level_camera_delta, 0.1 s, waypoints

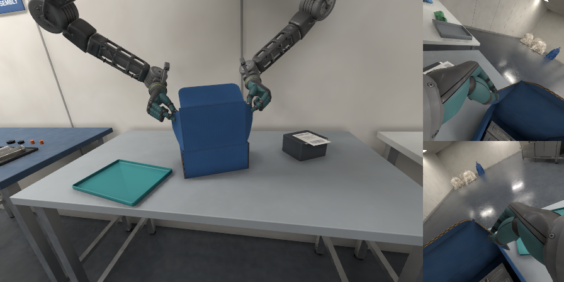R -132 159 622, 71 58 -40, -55 10 -83, 0, tips 16 40 124, 16 56 126, 7 45 63, -10 43 56. L 130 162 682, -54 58 -61, -79 -12 60, 0, tips 16 -40 124, 17 -54 125, 6 -45 62, -11 -43 56. Base. Camera 366, -2 37 93, 100 6 0

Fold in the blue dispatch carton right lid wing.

R503500502500499500501t500511496i502486495m500500500r500500500 L488501501504495500501t501489496i501512495m500500500r500500500 B500500500
